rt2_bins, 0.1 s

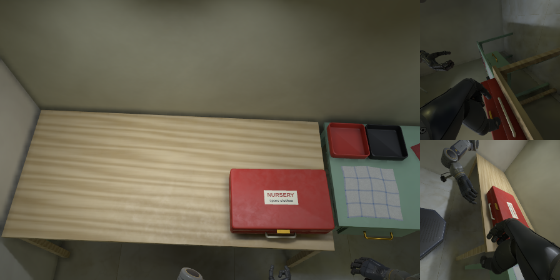R 284 -326 993, 0 0 -100, 55 84 0, 40, tips 15 20 124, 21 74 126, 4 75 126, -13 75 122, -27 76 109. L 330 -27 856, 91 -5 -42, 5 100 -2, 28, tips 15 -17 124, 15 -77 125, 6 -43 74, -10 -41 66, -22 -39 59. Base. Camera 137 324 2450, 46 -2 -89, 0 -100 3

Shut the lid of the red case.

0 128 128 128 128 128 128 149 128 128 128 128 128 128 128 128 128 128 128 128 128 128 128 128 128 128 128 128 128 179 128 128 128 128 128 128 128 128 128 128 128 128 128 128 128 128 128 128
